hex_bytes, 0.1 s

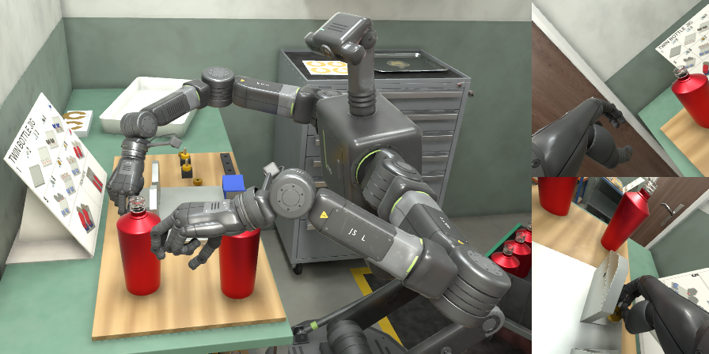R -297 711 1137, 0 100 -1, -16 -1 -99, 0, tips 6 54 116, 26 56 124, 5 58 124, -10 42 56, -22 42 51. L -118 524 715, -42 91 0, 91 42 2, 40, tips 15 -19 124, 24 -75 126, 7 -74 125, -10 -40 66, -21 -39 59. Base. Camera 762, 2 46 89, 100 -5 0

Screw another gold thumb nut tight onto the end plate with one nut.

800800800800800800FFF7FE80F7FF8008008007FC7EA7FE80080080080080080080080080080080080094D8008008008008008008008008008008008008008008007FC8007FF
